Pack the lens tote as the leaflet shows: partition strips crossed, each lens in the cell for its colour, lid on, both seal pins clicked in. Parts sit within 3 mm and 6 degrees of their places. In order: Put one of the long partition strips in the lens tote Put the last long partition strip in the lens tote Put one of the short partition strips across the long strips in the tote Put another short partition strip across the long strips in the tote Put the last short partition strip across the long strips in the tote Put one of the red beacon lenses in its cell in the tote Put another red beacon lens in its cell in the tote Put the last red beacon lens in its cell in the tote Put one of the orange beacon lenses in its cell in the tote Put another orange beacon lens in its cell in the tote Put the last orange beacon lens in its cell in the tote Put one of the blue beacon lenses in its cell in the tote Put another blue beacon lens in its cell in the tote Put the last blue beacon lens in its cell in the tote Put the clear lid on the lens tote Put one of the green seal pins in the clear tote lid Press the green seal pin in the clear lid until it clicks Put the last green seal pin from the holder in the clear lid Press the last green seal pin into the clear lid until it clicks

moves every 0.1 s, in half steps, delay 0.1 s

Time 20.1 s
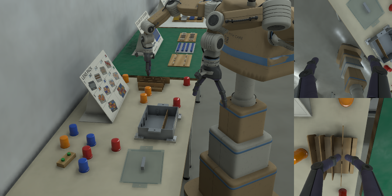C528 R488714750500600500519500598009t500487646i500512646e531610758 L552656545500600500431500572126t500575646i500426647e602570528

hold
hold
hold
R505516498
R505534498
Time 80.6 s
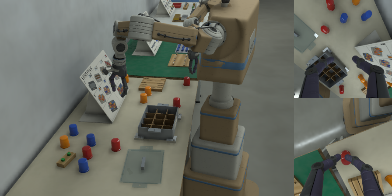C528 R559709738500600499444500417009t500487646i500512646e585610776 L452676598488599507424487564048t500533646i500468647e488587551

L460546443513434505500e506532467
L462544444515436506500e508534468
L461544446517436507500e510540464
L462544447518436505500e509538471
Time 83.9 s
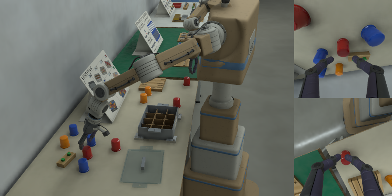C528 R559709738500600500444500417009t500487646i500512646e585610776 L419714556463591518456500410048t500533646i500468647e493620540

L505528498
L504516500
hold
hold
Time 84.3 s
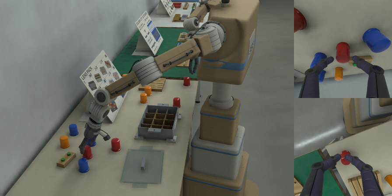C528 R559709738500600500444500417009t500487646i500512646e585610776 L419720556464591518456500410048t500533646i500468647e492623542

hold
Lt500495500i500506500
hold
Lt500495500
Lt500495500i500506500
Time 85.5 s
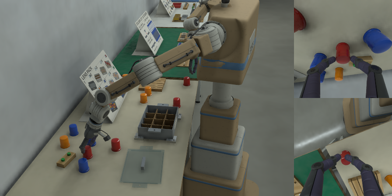C528 R559709738500600500444500417009t500487646i500512646e585610776 L419720556464591518456500410038t500527646i500473647e492623542

L502478501
L504466502
L504458500
L504462500
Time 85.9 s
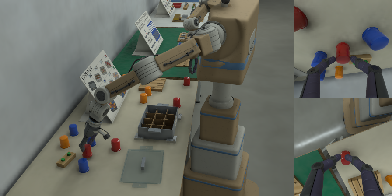C528 R559709738500600500444500417009t500487646i500512646e585610776 L419715556463591518456500410038t500527646i500473647e493620539

L502474501
L502486501
hold
hold
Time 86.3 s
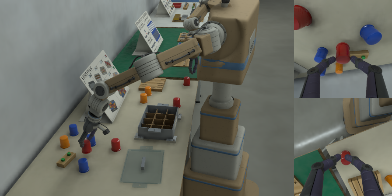C528 R559709738500600500444500417009t500487646i500512646e585610776 L419711556463591518456500410038t500527646i500473647e493618538

L515472510498508499500
L529452522496518495500e505462487
L555454542492534494500e507454483
L579472561488548489500e503468490
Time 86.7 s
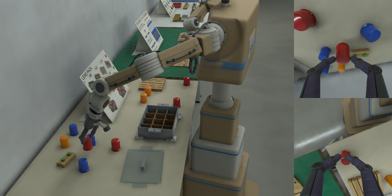C528 R559709738500600500444500417009t500487646i500512646e585610776 L423706558466592519449499414038t500527646i500473647e495612535

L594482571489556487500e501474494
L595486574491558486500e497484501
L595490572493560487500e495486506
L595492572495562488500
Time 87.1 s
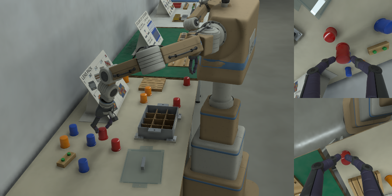C528 R559709738500600500444500417009t500487646i500512646e585610776 L441703573481596522420498440038t500527646i500473647e496608533

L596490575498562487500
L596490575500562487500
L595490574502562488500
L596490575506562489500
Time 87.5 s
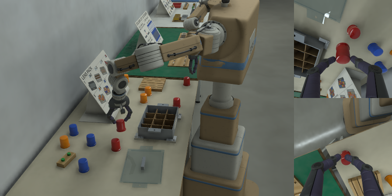C528 R559709738500600500444500417009t500487646i500512646e585610776 L461702588499597524402504479037t500527646i500474647e493606536

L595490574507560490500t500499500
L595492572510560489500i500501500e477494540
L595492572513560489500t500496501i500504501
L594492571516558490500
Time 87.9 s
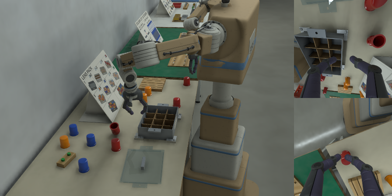C528 R559709738500600500444500417009t500487646i500512646e585610776 L480700603516595526403510522033t500526646i500476646e489605543

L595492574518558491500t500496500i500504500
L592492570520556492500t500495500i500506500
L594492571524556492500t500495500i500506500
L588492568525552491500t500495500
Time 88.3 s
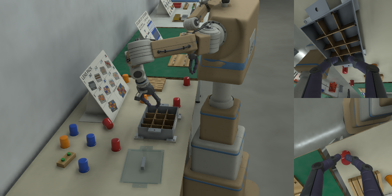C528 R559709738500600500444500417009t500487646i500512646e585610776 L499699618532591528420510560023t500520646i500481647e485608552

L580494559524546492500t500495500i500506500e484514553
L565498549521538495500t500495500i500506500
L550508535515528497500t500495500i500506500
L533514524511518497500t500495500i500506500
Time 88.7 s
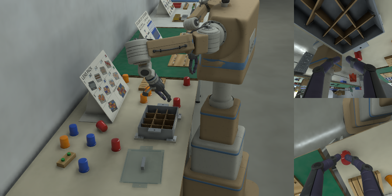C528 R559709738500600499444500417009t500487646i500512646e585610776 L515699630545584529443502582010t500514646i500488647e483611562

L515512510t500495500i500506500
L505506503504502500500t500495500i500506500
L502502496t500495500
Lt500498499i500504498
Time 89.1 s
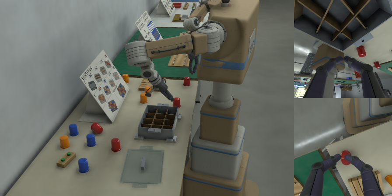C528 R559709738500600499444500417009t500487646i500512646e585610776 L518701632547583530448499585000t500508646i500493647e482613564

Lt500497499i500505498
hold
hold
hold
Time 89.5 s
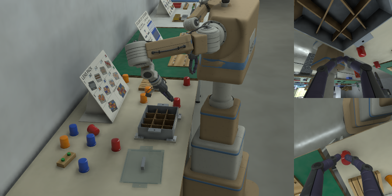C528 R559709738500600499444500417009t500487646i500512646e585610776 L518701632547583530448499585000t500508646i500494647e483613563

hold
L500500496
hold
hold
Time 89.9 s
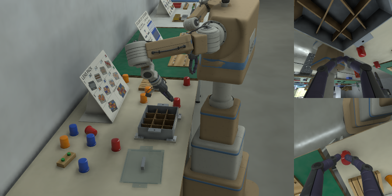C528 R559709738500600499444500417009t500487646i500512646e585610776 L517701631547583530448499585000t500508646i500494647e483613563

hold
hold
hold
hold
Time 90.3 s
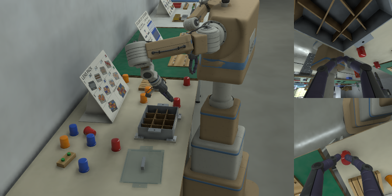C528 R559709738500600499444500417009t500487646i500512646e585610776 L517701631547583530448499585000t500508646i500494647e483613563

hold
Lt500498499i500503498
Lt500506500i500494500
Lt500518500i500481500
Lt500522500i500475500
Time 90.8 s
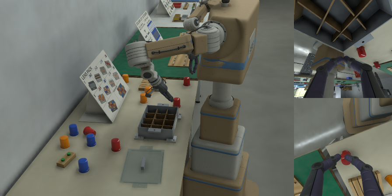C528 R559709738500600499444500417009t500487646i500512646e585610776 L517701631547583530448499585007t500513646i500489647e483613563

Lt500519500
Li500487499
hold
hold
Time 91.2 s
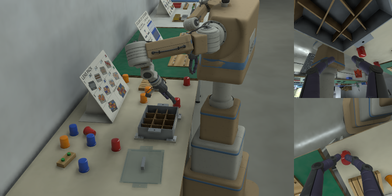C528 R559709738500600499444500417009t500487646i500512646e585610776 L517701631547583530448499585047t500532646i500469647e483613563

Li500499500
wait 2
B500500498
B500498489
B500495474
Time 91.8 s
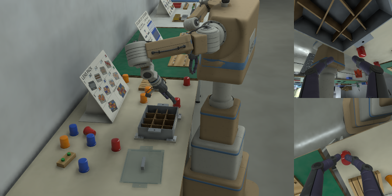C528 R560709738500600500443500418009t500487646i500512646e586610776 L517701632548583529449499586048t500532646i500468647e482613564

B500492458
B500491444
B500489434
B500488429
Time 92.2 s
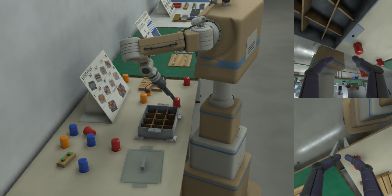C528 R577709744500600499431500427009t500487646i500512646e608610778 L518701646552583522462499592048t500532646i500468647e473613584

B500487427
B500488430
B500489438
B500491448
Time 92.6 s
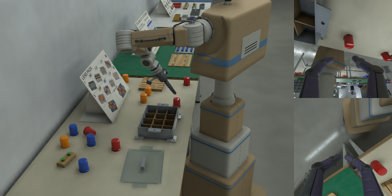C528 R600709749500600499418499442009t500487646i500512646e637610775 L523701664555583511481499598048t500532646i500468647e467613612

B500494463
B500497479
hold
hold
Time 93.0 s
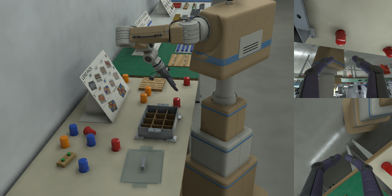C528 R608709749500600499414499448009t500487646i500512646e647610773 L526701669555583507488499599048t500532646i500468647e466613622

hold
hold
L497498496499498502500
L480500483494488503500
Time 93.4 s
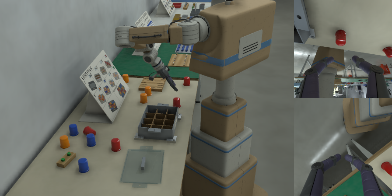C528 R608709749500600499414500448009t500487646i500512646e647610773 L525701669555583508487499599048t500532646i500468647e466613622

L458502469486476506500
L435504452479464510500
L419506442476456512500
L413506437475452514500
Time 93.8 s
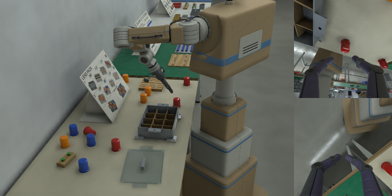C528 R608709749500600499415500448009t500487646i500512646e647610773 L513703661548587509464510593048t500532646i500468647e464611611

L412506436475448514500
L410508435477446513500
L410508435479446514500e503484438
L406508433479444514500
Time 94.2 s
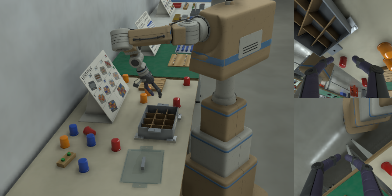C528 R608709749500600499415500448009t500487646i500512646e647610773 L494705648537592510432519571048t500532646i500468647e464609596

L404508434479440514500
L406508433482442513500
L404508432485440515500
L406508433487440516500
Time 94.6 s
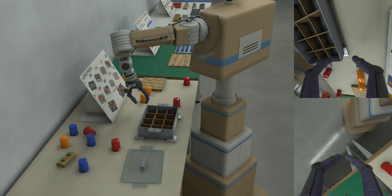C528 R608709749500600499415500448009t500487646i500512646e647610773 L473707634523597511407519533048t500532646i500468647e467608583

L408508434488440514500
L406508433491438513500
L405508435493438514500
L406508433495438513500
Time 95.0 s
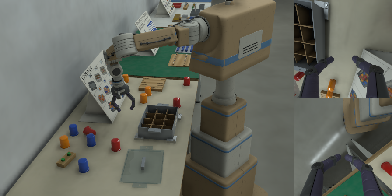C528 R608709749500600499415500448009t500487646i500512646e647610773 L453709621510599512401511489048t500532646i500468647e470609574

L404508432497438514500
L406506433499438515500
L409506437502440514500
L414506440504444513500e497500501
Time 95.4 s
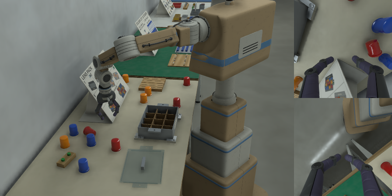C528 R608709749500600500415500448009t500487646i500512646e647610773 L433711607496599512415503447048t500532646i500468647e472610571

L425506450505452512500e498502508
L439502461505460512500
L454502467504470509500
L471500478503480506500
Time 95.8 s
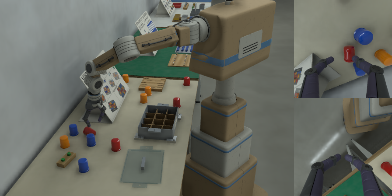C528 R607709749500600500415500448009t500487646i500512646e647610773 L419713598486598513434500425048t500532646i500468647e471611572

L486498488501488503500
hold
L500496500
hold
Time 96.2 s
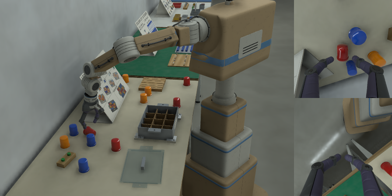C528 R607709749500600500415500448009t500487646i500512646e647610773 L417713596484598513438500422048t500532646i500468647e471612572

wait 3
L504496502
L505496503
hold
hold
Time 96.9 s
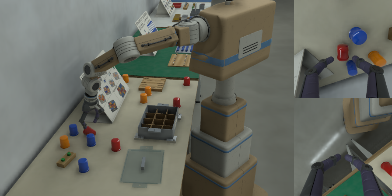C528 R607709749500600500415500448009t500487646i500512646e647610773 L417713597484598513438500422048t500532646i500468647e471612572

hold
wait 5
L506518497502502501500t500501500i500499500
L509538496502504501500
L507550495
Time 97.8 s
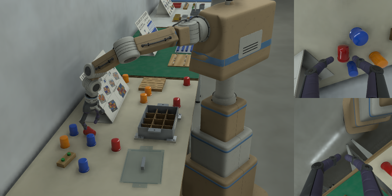C528 R608709749500600500415500448009t500487646i500512646e647610773 L418717596484598513437500422049t500533646i500468646e471613573

L505548498
L503536499
L504520500
L503508499499500502500
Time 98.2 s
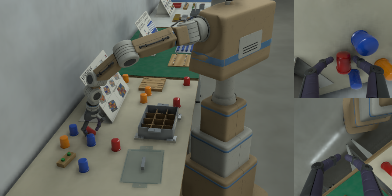C528 R607709749500600500415500448009t500487646i500512646e647610773 L418726596484598514436501423049t500533646i500467646e470618577

hold
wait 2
Lt500494500i500505500
hold
hold
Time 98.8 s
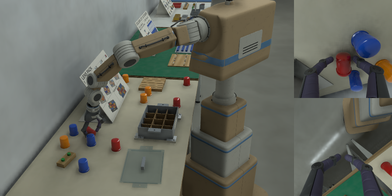C528 R607709749500600500414500448009t500487646i500512646e647610773 L418726596484598513436500423045t500530646i500469647e470618577

Lt500494499i500505500
Lt500494500i500505500
Lt500497500i500501500
Lt500497499i500505499
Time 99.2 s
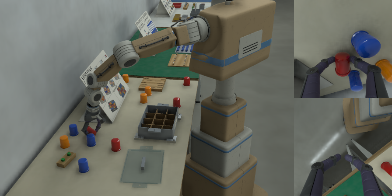C528 R607709749500600500415500448009t500487646i500512646e647610773 L418726596484598513436500423037t500525647i500472647e470618577

Li500506498
Lt500496498i500508498
Lt500496499
Li500506499
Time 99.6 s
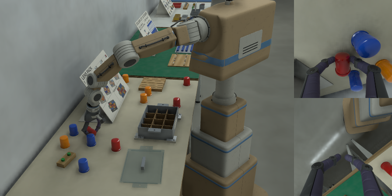C528 R607709749500600500415500448009t500487646i500512646e647610773 L418726596484598513436500423036t500525646i500473646e470618577

hold
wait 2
L503490499
L503478499
L503460499
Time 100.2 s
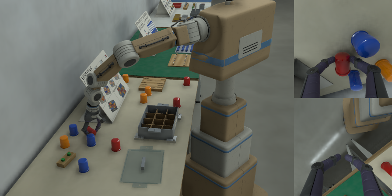C528 R607709749500600500415500448009t500487646i500512646e647610773 L418725596484598513436500423036t500525646i500473647e470617576

L502442501
L504440502
L504448500
L503466499
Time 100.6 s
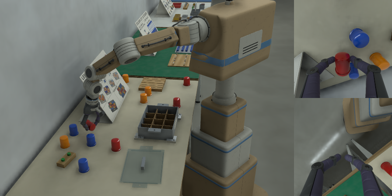C528 R608709749500600500414500448009t500487646i500512646e647610773 L418714596483598513436500423036t500525646i500473647e472612571

L502482501
L502492501
hold
hold
L523494516503494490500
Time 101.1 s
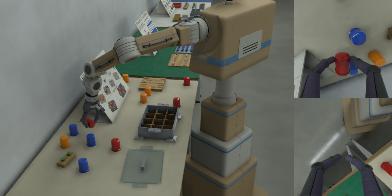C528 R607709749500600500415500448009t500487646i500512646e647610773 L418712596484598513436500423036t500525646i500473647e472611570

L544494536506486480500
L565494556506480471500
L578494567507476465500
L582494572506474463500
